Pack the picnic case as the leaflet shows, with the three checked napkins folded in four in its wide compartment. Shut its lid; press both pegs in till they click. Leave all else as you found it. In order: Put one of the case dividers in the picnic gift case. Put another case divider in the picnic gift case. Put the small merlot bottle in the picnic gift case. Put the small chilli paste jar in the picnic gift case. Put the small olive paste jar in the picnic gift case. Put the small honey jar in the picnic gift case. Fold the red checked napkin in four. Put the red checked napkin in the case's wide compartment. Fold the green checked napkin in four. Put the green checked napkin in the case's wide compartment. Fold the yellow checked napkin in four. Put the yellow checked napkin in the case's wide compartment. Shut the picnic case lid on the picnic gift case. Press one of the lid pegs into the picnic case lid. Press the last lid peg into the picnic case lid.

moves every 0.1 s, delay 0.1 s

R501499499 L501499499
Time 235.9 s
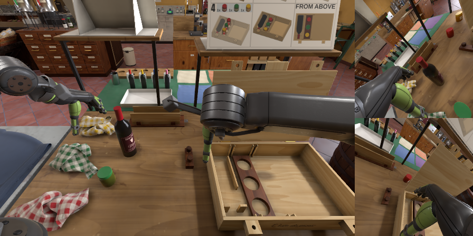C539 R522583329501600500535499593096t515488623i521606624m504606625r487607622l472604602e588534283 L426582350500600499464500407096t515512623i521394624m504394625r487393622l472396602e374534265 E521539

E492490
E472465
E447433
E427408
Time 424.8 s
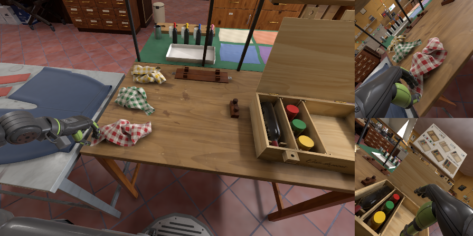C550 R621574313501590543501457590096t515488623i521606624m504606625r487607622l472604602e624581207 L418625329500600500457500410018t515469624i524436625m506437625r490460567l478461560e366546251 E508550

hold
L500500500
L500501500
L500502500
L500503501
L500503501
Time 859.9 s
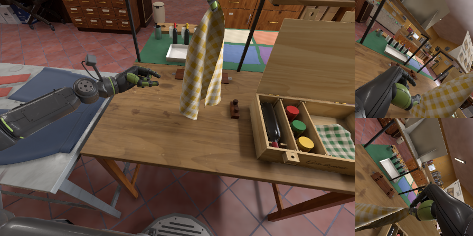C550 R517524358543589515505481598000t514540625i516552626m506545563r490543556l478541551e562503292 L479584366598518493493499400013t515473624i515433625m507457574r490460566l478461559e383575286 E508550

hold
hold
hold
hold
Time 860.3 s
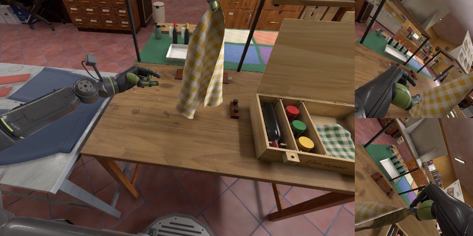C550 R517524358543589515505481598000t514540625i516552626m506545563r490543556l478541551e562503292 L479584366598518493493499400013t515473624i515433625m507457574r490460566l478461559e383575286 E508550

hold
hold
hold
hold
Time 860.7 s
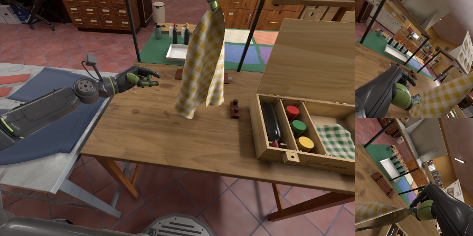C550 R517524358543589515505481598000t514540625i516552626m506545563r490543556l478541551e562503292 L479584366598518493493499400013t515473624i515433625m507457574r490460566l478461559e383575286 E508550

hold
hold
hold
hold
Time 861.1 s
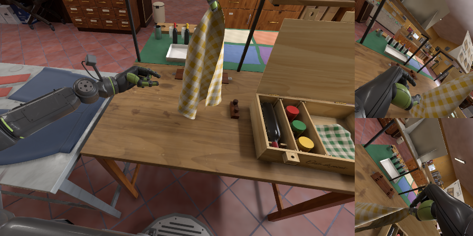C550 R517524358543589515505481598000t514540625i516552626m506545563r490543556l478541551e562503292 L479584366598518493493499400013t515473624i515433625m507457574r490460566l478461559e383575286 E508550

hold
hold
hold
hold
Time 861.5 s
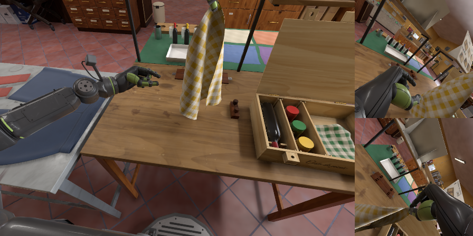C550 R517524358543589515505481598000t514540625i516552626m506545563r490543556l478541551e562503292 L479584366598518493493499400013t515473624i515433625m507457574r490460566l478461559e383575286 E508550

hold
hold
hold
hold
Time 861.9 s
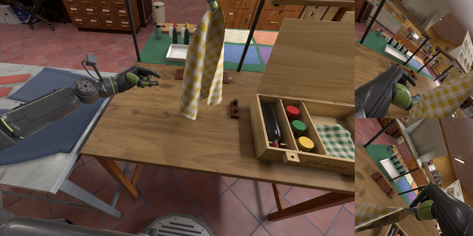C550 R517524358543589515505481598000t514540625i516552626m506545563r490543556l478541551e562503292 L479584366598518493493499400013t515473624i515433625m507457574r490460566l478461559e383575286 E508550

hold
hold
hold
hold
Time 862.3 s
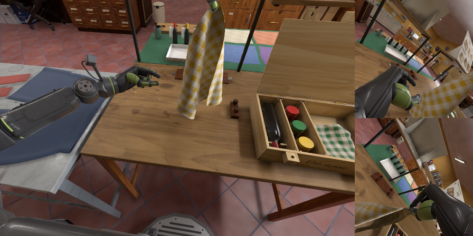C550 R517524358543589515505481598000t514540625i516552626m506545563r490543556l478541551e562503292 L479584366598518493493499400013t515473624i515433625m507457574r490460566l478461559e383575286 E508550

hold
hold
hold
hold
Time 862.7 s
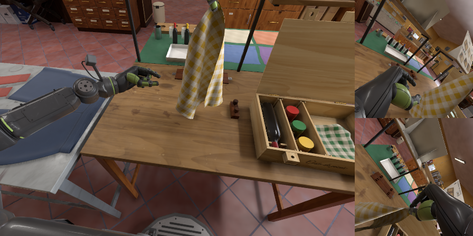C550 R517524358543589515505481598000t514540625i516552626m506545563r490543556l478541551e562503292 L479584366598518493493499400013t515473624i515433625m507457574r490460566l478461559e383575286 E508550

hold
hold
hold
hold
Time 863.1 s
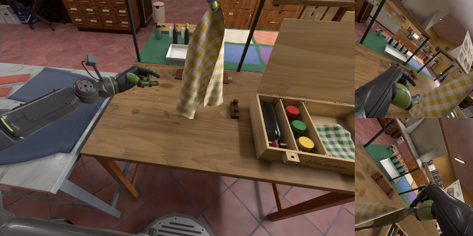C550 R517524358543589515505481598000t514540625i516552626m506545563r490543556l478541551e562503292 L479584366598518493493499400013t515473624i515433625m507457574r490460566l478461559e383575286 E508550

hold
hold
hold
hold
